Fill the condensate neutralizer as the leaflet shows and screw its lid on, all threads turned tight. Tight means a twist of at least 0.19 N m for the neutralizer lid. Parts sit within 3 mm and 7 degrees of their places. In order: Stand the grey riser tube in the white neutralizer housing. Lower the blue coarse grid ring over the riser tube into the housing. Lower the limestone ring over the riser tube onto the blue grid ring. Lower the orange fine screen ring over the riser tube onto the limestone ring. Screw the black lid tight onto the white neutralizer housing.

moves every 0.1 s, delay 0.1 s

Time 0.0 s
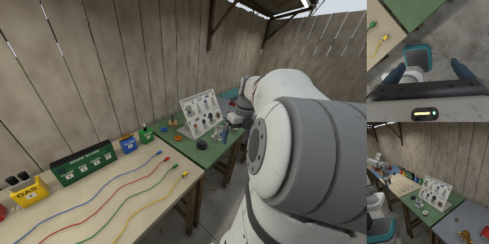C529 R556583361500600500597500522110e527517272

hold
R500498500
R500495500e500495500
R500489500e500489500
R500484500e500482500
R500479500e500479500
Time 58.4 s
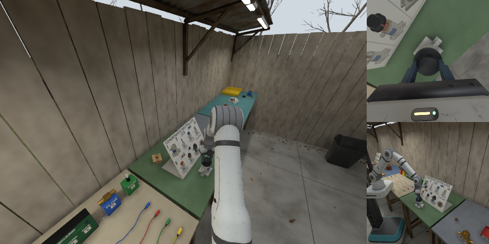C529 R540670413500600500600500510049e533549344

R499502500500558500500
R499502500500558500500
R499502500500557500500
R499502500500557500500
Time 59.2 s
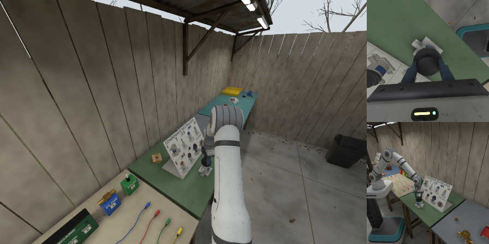C529 R540670413500600500508500400049e533549344

R499502500501557500500
R499502500501557500500
R499502500501558500500
R499502500501558500500
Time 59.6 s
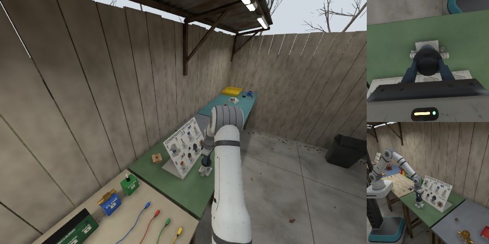C529 R540670412500600500435500424049e533549344

R499502501501554500500
R499502501501535500500
R499502501501515500500
hold
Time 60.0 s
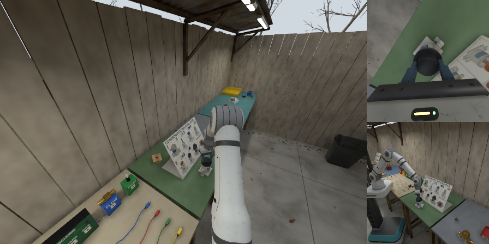C529 R540670413500600500402500483049e533549344

hold
R499502501500500500510
hold
hold
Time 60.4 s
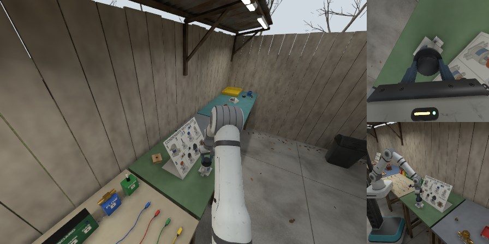C529 R540670413500600500401500485052e533549344

R500500500
R500499499500497500500
R500499500500478500500
R500500500500458500500
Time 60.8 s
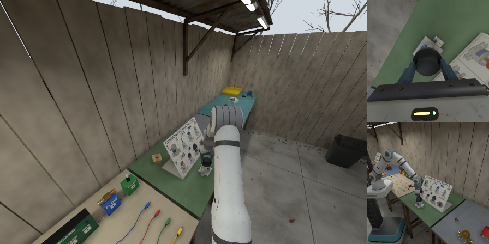C529 R540671412500600500402500481059e533549344

R500500500500446500500
R500499500500443500500
R500499500500443500500
R500499500500443500500
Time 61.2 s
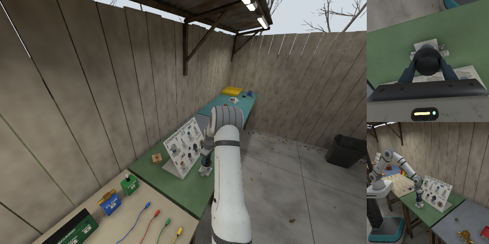C529 R540670413500600500440500420059e533549344

R500500500500443500500
R500500500500443500500
R500500500500443500500
R500499499500443500500
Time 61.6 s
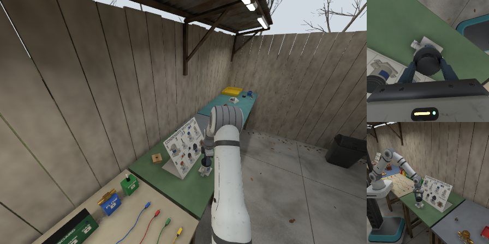C530 R540671413500600500515500401059e533549344

R500499499500443500500
R500499500500443500500
R500500500500443500500
R500500500500443500500
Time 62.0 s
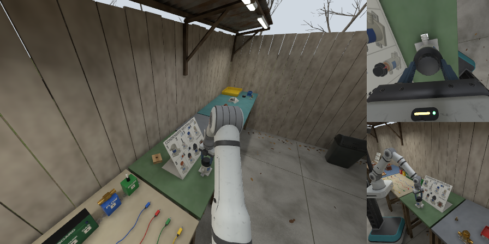C529 R540670413500600500582500442059e533549344

R500500500500443500500
R500499500500443499500
R500499500500444499500
R500499500500444500500
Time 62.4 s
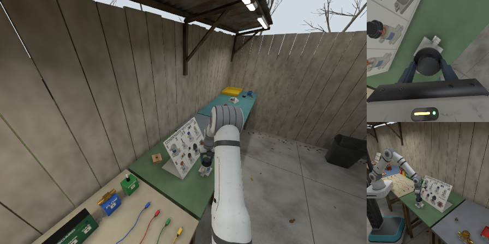C530 R540670413500600500598500518059e533549344

R500500500499443500500
R501500500500443500500
R500500500500443500500
R500499499500443500500
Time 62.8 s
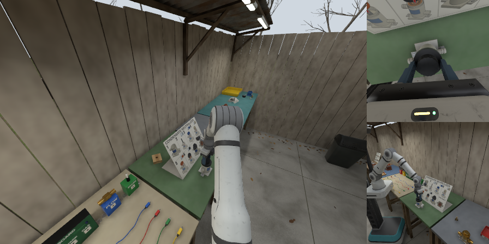C530 R540670413500600500557500583059e533549344

R500499499500443499500
R500499500500447500500
R500500500500465500500
hold
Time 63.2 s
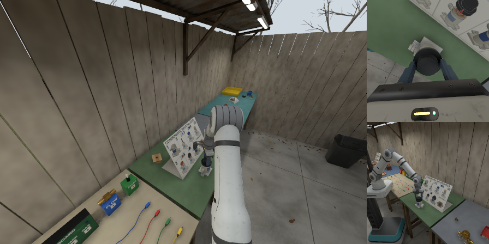C529 R540670413500600500485500599059e533548343

R500500500
R500499500500500500482
hold
R500500500
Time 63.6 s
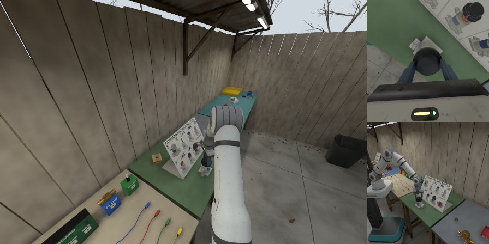C529 R540670413500600500479500598055e533548344

hold
hold
hold
R500500500500522500500
R500500500500544500500
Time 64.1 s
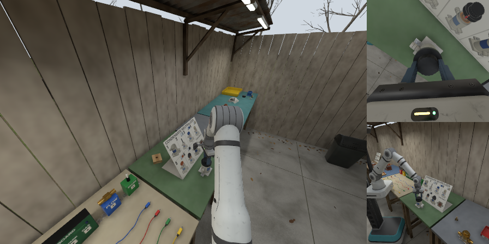C529 R540670413500600500479500598049e533549344

R500500500500556500500
R500500500501557500500
R500500500501557500500
R500500500500557500500
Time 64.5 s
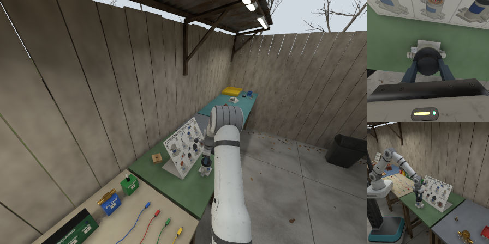C530 R540670412500600500546500589049e533549344

R500500500500557500500
R500500500501557500500
R499500500500557500500
R499500500500557500500
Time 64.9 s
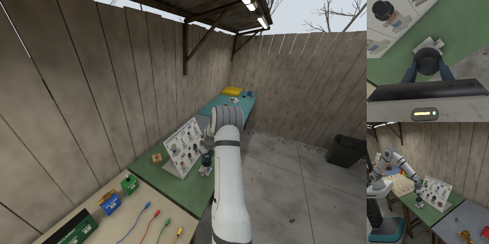C530 R540670413500600500595500530049e533549344

R499500500500557500500
R499500500500557500500
R499500500500557500500
R499500500500557500500
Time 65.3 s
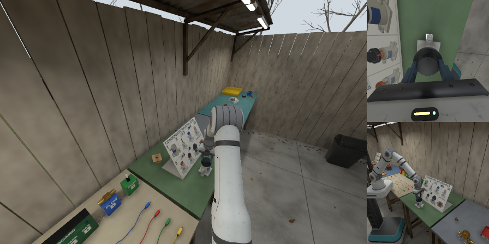C529 R540670413500600500588500452049e533549344

R499500500500557500500
R499500500500557500500
R499500500500557500500
R499500500500557500500
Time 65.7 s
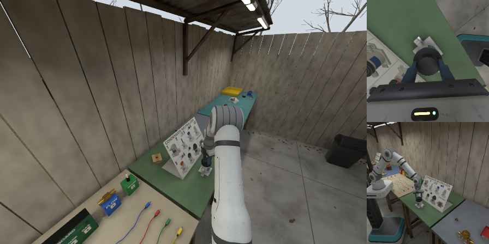C529 R540670413500600500528500404049e533549344

R499500500500557500500
R499500500500557500500
R499500500500557500500
R499500501500557500500
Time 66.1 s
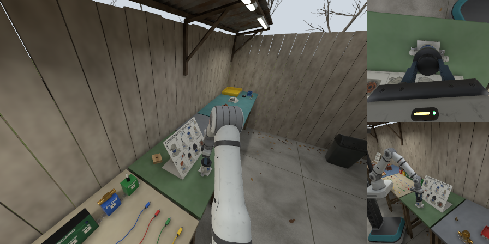C529 R540670412500600500451500413049e533549344

R499500501500557500500
R499500501500553500500
R499500501500535500500
hold
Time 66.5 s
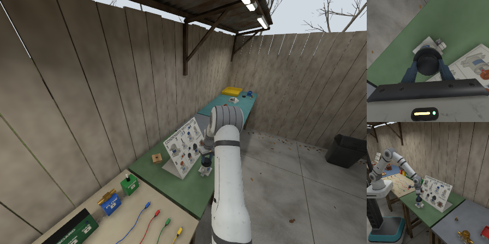C529 R540670412500600500404500473049e533549344

hold
R499500501500500500500
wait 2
R499500501500499500510
hold
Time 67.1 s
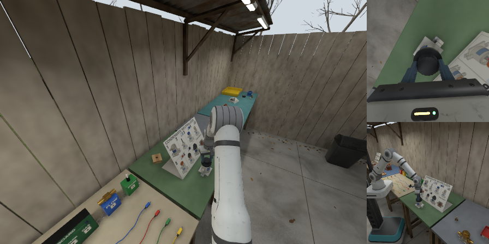C529 R540670412500600500401500486049e533549344

hold
R500500500500500500500
R500500499500488500500
R500500500500467500500
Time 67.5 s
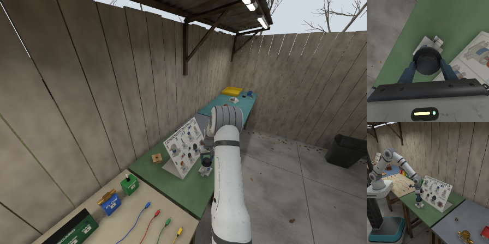C530 R540671413500600500401500486059e533549344

R500500500500450500500
R500500500500444500500
R500499499500443500500
R500499500500443500500
